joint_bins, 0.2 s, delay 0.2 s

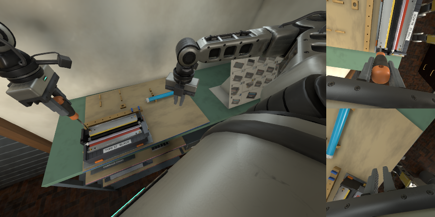R joints 104 79 -112 133 87 -82 113, 311 -293 149, 1 0 -100, -86 -50 -1, 13. L joints 119 17 -123 86 -58 71 126, 476 71 223, -1 -1 -100, -94 33 0, 33. Torso joints 471. Base. Head -38 51. Camera 100 -46 498, 50 -38 -78, -61 -79 0

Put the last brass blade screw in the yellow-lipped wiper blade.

127 128 128 128 127 129 128 30 123 130 136 129 120 133 47 1 129 128 128 128 128 128
